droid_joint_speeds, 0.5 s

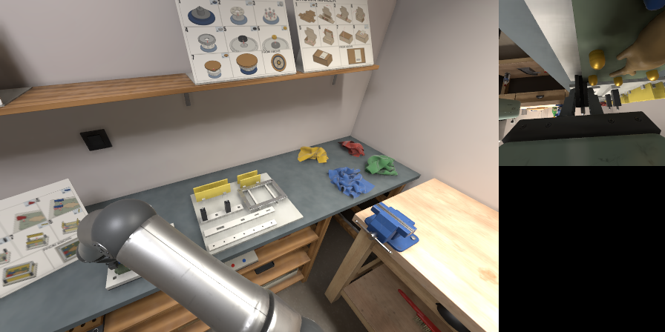R joints -41 56 1 83 -36 83 -29, 487 226 924, 0 -78 -63, 100 0 0, 21. Torso joints 578. Base. Camera 12 114 1604, 73 -33 -60, -41 -91 0

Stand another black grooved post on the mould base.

[0.00, 0.00, 0.00, 0.00, 0.00, 0.00, 0.00, 0.67, 0.000, 0.000, 0.000, 0.000]
